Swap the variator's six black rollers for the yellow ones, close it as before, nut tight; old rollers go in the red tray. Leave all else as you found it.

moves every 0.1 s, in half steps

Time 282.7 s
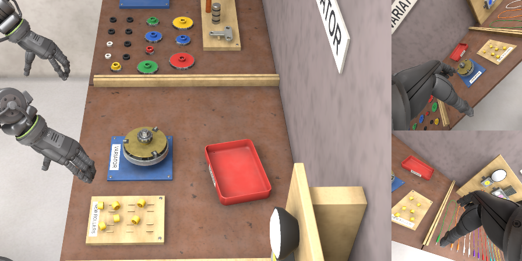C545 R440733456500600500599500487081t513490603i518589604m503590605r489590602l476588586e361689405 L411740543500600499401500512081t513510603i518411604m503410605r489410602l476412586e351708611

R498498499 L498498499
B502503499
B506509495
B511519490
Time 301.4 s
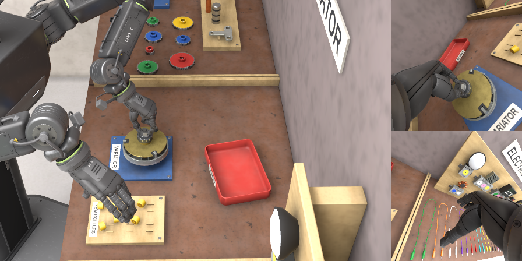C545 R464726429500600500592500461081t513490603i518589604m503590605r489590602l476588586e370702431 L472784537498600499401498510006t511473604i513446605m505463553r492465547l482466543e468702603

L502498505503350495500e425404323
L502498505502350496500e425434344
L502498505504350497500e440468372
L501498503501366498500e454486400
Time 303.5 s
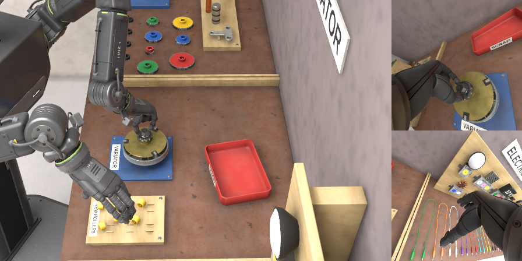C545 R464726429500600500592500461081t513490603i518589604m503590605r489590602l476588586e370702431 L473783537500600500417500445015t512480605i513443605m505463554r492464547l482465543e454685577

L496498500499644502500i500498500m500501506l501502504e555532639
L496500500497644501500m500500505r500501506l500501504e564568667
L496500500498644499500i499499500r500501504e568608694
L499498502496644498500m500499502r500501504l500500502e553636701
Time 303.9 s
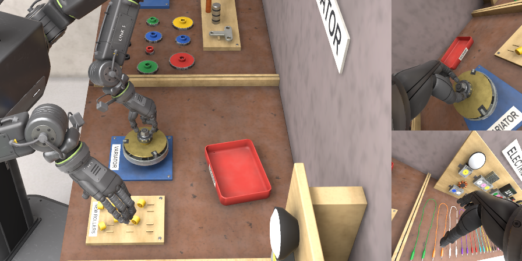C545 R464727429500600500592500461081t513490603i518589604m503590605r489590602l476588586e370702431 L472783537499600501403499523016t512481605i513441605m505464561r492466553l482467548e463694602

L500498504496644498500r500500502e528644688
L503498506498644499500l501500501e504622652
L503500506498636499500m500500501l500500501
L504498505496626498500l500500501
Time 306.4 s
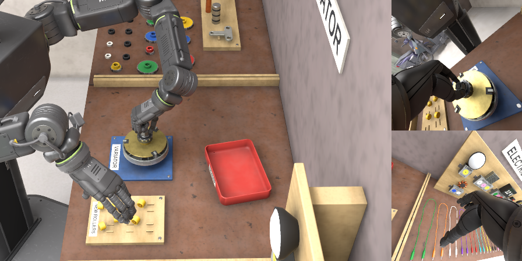C545 R464727429500600500592500461081t513490603i518589604m503590605r489590602l476588586e370702431 L472783537501600500600499510008t512475605i513445605m506464562r492466555l482467550e476722605

Lt500498500i500505500
Lt501496499i501504499
L499500502500496500500t501491497i502509497m500500498r500500498l500499498
L499500502500478500500t502485495i503514495m500500497l501500498e497494514
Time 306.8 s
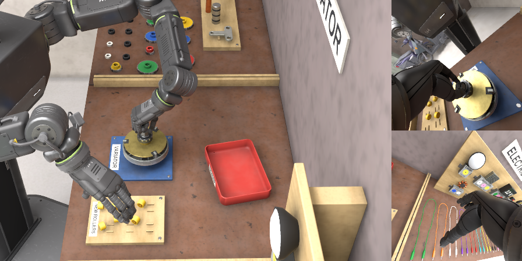C545 R464726429500600500592500461081t513490603i518589604m503590605r489590602l476588586e370702431 L472783537501600500600499510006t513474605i513446605m506464562r492466555l482467549e476721605

L499500502500454500500i502514495r500500497l501500498
L498498504498420499500t501486495i501515495m500500497l501500498e486486560
L498498504498392499500m500500497r500500498e479498589
L498498504498372499500i502514495r500500498l500500498
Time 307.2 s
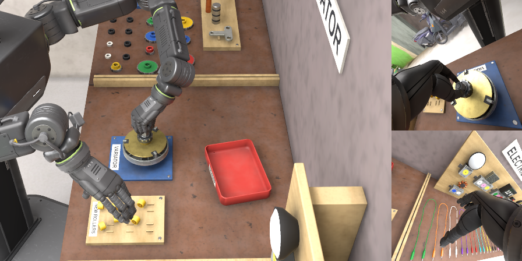C545 R464726429500600500592500461081t513490603i518589604m503590605r489590602l476588586e370702431 L472783537501600501585498553005t512473604i513447605m506463558r492466552l483467547e474720613

L499498502497364501500m500500497r500500498l500500498
L499498502497362501500e462476579
L499498502497362501500t503487496m500500497r500500498l500499498e461462559
L499498502496372500500e463440530
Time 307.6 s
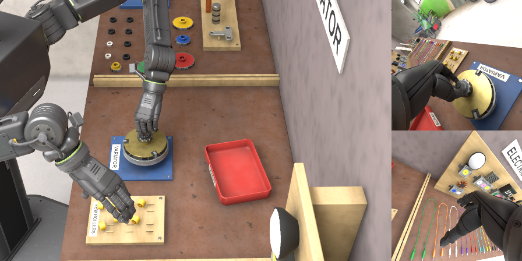C545 R464726429500600500592500461081t513490603i518589604m503590605r489590602l476588586e370702431 L472783537501600502523497597005t513472604i513446605m506463554r492466549l482466544e468716627

L497498501496384500500e475450513
L495500502496390500500t501487496m500499499r500499499l500499499e491490509
L497498501498382499500e510524499
L500498500496370498500
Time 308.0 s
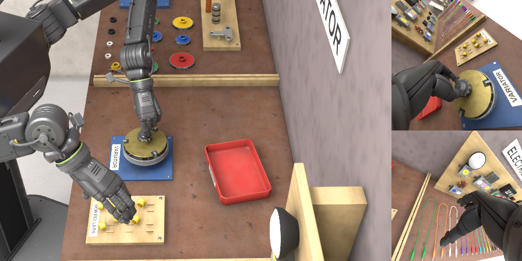C545 R464727429499600500592501461081t513490603i518589604m503590605r489590602l476588586e370702431 L472783537499600503460497592005t511472604i513446605m506463553r492465548l482465543e465712629

L503496499496362495500t504488496r499499499e532508437
L503496499496360495500e531480401
L500498500497360496500e520442363
L500498500499360497500e495406336
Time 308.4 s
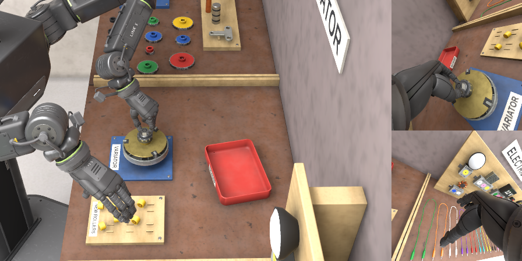C545 R464726429500600500592500461081t513490603i518589604m503590605r489590602l476588586e370702431 L472783537498600500407498537006t513473604i513447605m506463553r491465548l482465543e470711616

L500498500500360496500e465386317
L501498503503360495500e437384314
L501498503503358495500t502485496r500499499e427408329
L501496503502358496500e431438351
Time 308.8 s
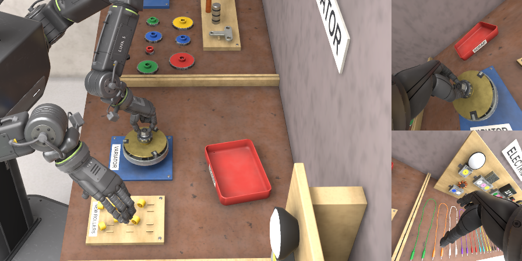C545 R464726428500600500592500461081t513490603i518589604m503590605r489590602l476588586e370702431 L472783537500600500408500461006t512474604i513448605m506463553r491464547l482465543e463693588

L500498504501358498500e441468377
L501498503501366498500e458488405
L499498502501388498500e469498427
L499498502500416500500i502511497e477500446
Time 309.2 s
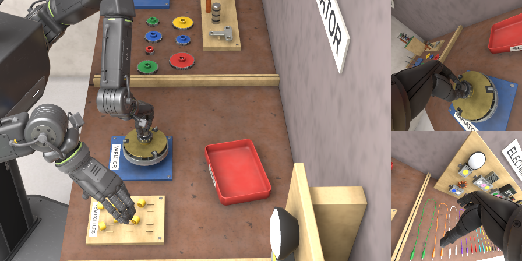C545 R464726428500600500592500461081t513490603i518589604m503590605r489590602l476588586e370702431 L472783537501600500455500411007t511475605i513448605m506463553r491464547l482465543e455689572

L499498502500450500500
hold
Lt505483495
hold
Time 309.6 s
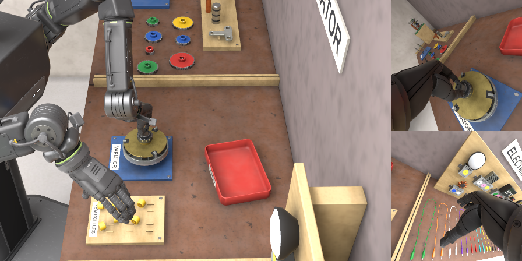C545 R464726429500600500592500461081t513490603i518589604m503590605r489590602l476588586e370702431 L472783537501600500470500405006t511474605i513448605m506463553r491464547l482465543e453688568

Lt506484495i502512496
Lt505486496i501511497
Lt502494499i500505499
L499498502t499500500i500499500
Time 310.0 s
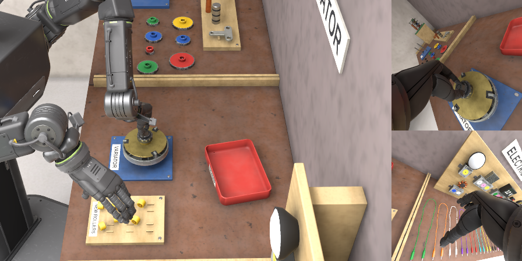C545 R464726429500600500592500461081t513490603i518589604m503590605r489590602l476588586e370702431 L472783537501600500470500405007t511475605i513447605m506463553r491464547l482465543e452688568

L499496502499508502500t499501500
L499496502499518502500t500501500i500498500
L498496504500536500500t500502500i500498500
L498498504500554500500t501505500i500496500r500500501
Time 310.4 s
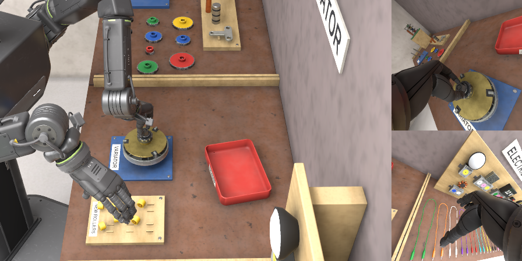C545 R464726429500600500592500461081t513490603i518589604m503590605r489590602l476588586e370702431 L473783537501600500458500409011t510477605i513445605m506463553r491464547l482465543e452688569

L498498504500582500500i499496500m500501504l500502502
L498498504502610501500t501503500m500501506r500502505l500502504e506484551
L496498503502632501500t501501500m500501506r500501503e531500585
L497500501500640500500i500499500m499500505r500501505e553518617
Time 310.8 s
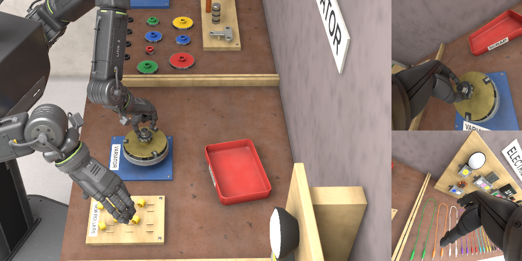C545 R464726429500600500592500461081t513490603i518589604m503590605r489590602l476588586e370702431 L472782537500600501414500450016t512481605i512441606m506464559r491465551l482467547e453685576

L497500501497644501500r500501504l501500501e556532635
L497500501497644501500m500500502r500501504l501500501e565560662
L496498500498646499500r500500502l500500501e566596686
L497498501498644499500l500500501e554628698
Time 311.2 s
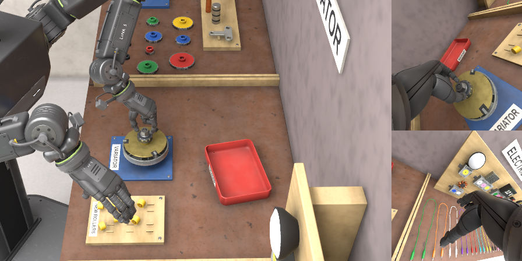C545 R464726429500600500592500461081t513490603i518589604m503590605r489590602l476588586e370702431 L472783537499600501404499529016t512481605i513440606m505464562r492466555l482467548e463693600

L500498504498644499500l500500501e533644691
L502500505498644499500l500500501e509630660
L503500506498638499500l500500501e494598615
L504500505496632498500l501500502
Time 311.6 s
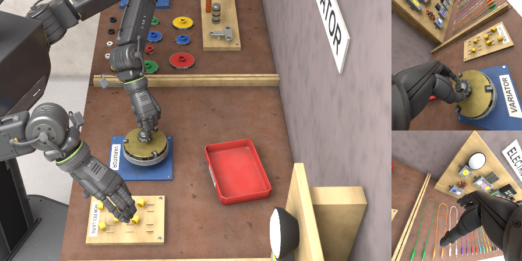C545 R464726429500600500592500461081t513490603i518589604m503590605r489590602l476588586e370702431 L472783538500600503454497589016t512481605i513440606m506464562r492466555l482467549e467713627

L504498502496624500500m500499501
L505496498495620502500
L504496497495622502500
L501496498496630503500e531554467
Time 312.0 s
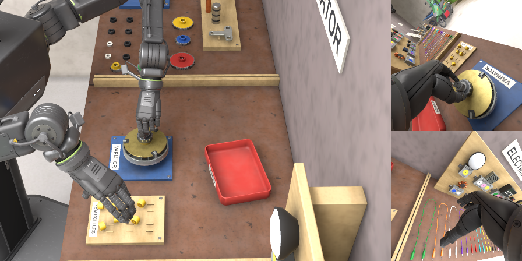C545 R464726429500600500592500461081t513490603i518589604m503590605r489590602l476588586e370702431 L473783538501600502521498598017t512481605i513440606m506463563r492466555l482467550e467720631

L498496499496638503500
L496496498496644503500e542536414
L496496498496642503500
L496498498498624504500e530502403
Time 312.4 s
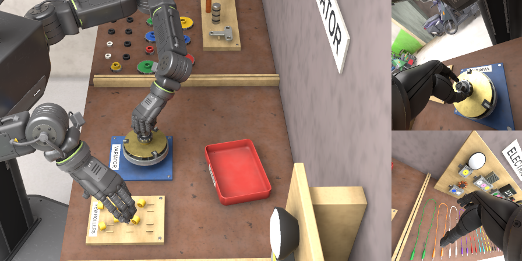C545 R464726429500600500592500461081t513490603i518589604m503590605r489590602l476588586e370702431 L473783537501600500584499554017t512481605i513440606m506463563r492466555l482467550e473727620

L496498500499598502500e520484413
L497498501500562500500
L499498502500532500500
L499498502
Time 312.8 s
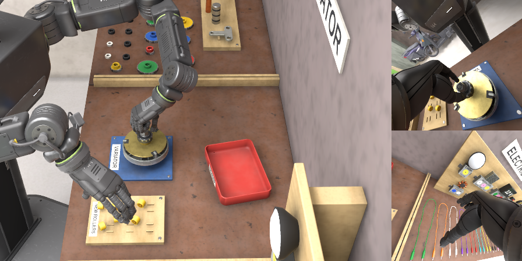C545 R464726429500600500592500461081t513490603i518589604m503590605r489590602l476588586e370702431 L472782537500600500598500522017t512481605i513440606m506463563r492466555l482467550e476725609

hold
hold
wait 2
L499502502501514498500t501493500i500506500e501490482
L498504504501524498500e499474468
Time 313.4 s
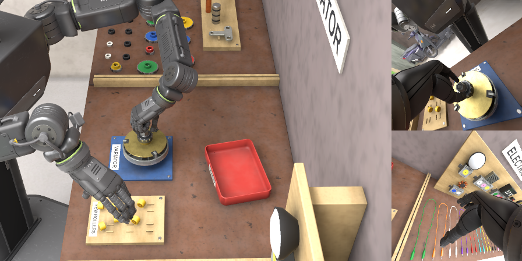C545 R464726429500600500592500461081t513490603i518589604m503590605r489590602l476588586e370702431 L472782537500600500598500520015t512480605i513442606m506463563r492466555l482467550e476724608

L498504504500524500500t500493500i500506500
Lt500493500i500502500
L499500502500506500500t500498499i500503499
L499500502t501493497i501508497m500500499r500500499l500500499
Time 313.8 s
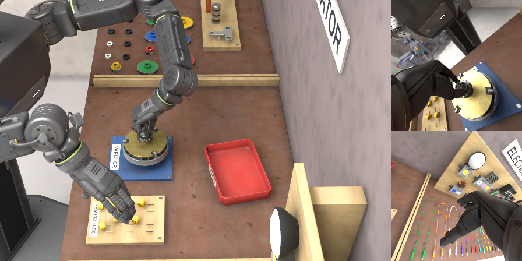C545 R464726429500600500592500461081t513490603i518589604m503590605r489590602l476588586e370702431 L472783537500600500600500510007t513474605i513445606m506463563r492466555l482467550e476721605

Lt501487496i502514496m500500497r500500497l500500498
L497500501500496500500t502484495i503516495
L499498502500478500500m500500497l501500498e496492516
L499498502498454499500t501485495m500500497r500500498l501500498
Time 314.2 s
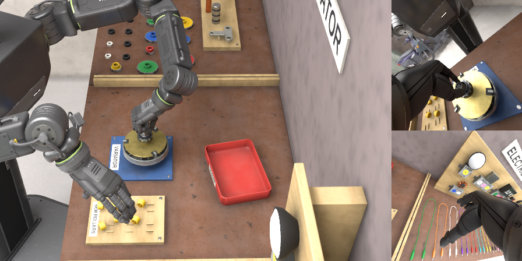C545 R464726429500600500592500461081t513490603i518589604m503590605r489590602l476588586e370702431 L472783537500600500599500516006t513473605i514447605m506463559r492466553l483467548e475721605

L498498504498420499500r500500498
L498500504498392499500m500500497r500500498l500500498
L499498502498372499500
L499498502498364499500t503485495m500500498r500500498l500500498
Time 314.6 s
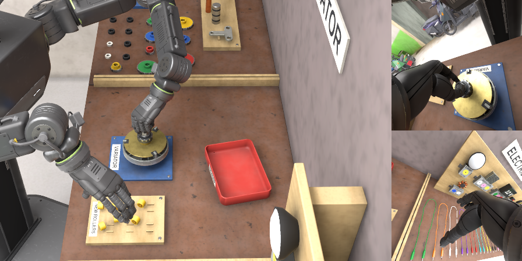C545 R464726429500600500592500461081t513490603i518589604m503590605r489590602l476588586e370702431 L472783537502600501573498568005t511473604i514447605m506463556r492466550l482467546e473720617

L499498502497362501500t504485495m500500498r500500498e461476581
L499500502497362501500e461464563
L499500502496372500500m500500498r500499498l500499499e465446531
L496500503496384500500e475452513
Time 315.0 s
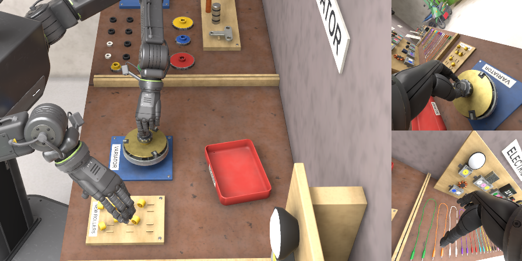C545 R464726429500600500592500461081t513490603i518589604m503590605r489590602l476588586e370702431 L472783537501600502506498600005t513473604i514446606m506463554r492466548l482467544e466714628

L495500502497390501500e492488507
L497500501497384501500e509522496
L500498500496372498500
L502498501496362495500
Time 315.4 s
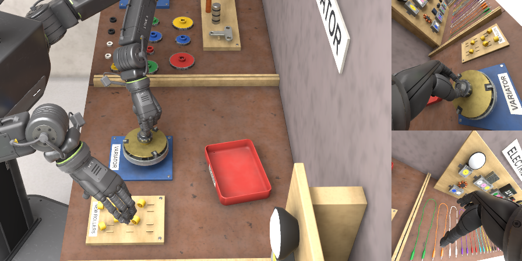C545 R464726429500600500592500461081t513490603i518589604m503590605r489590602l476588586e370702431 L472783537499600502444498583005t512472604i514446606m506463553r492465548l482466544e466713628

L502498501496358495500e532482399
L500498500497360496500e520444363
L500498500500360496500e496404332
L502498501502360496500e466384315
